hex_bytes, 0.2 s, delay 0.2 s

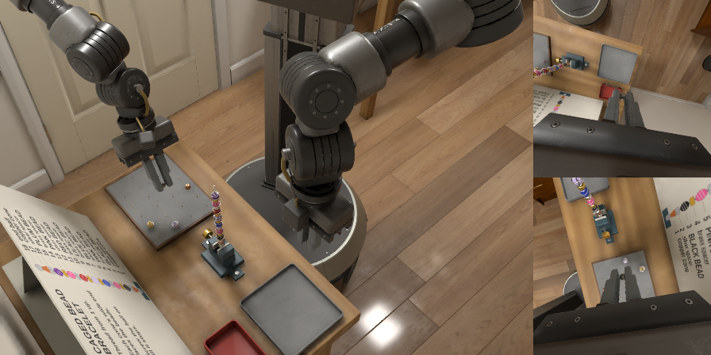R -207 915 728, 25 91 -32, -79 0 -61, 11. L 63 767 499, -1 100 0, 67 1 -74, 11. Base. Camera 1045, 0 78 63, 100 0 0

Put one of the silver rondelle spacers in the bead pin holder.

6F481C922800800800EF5800800800800800800FF0800800800
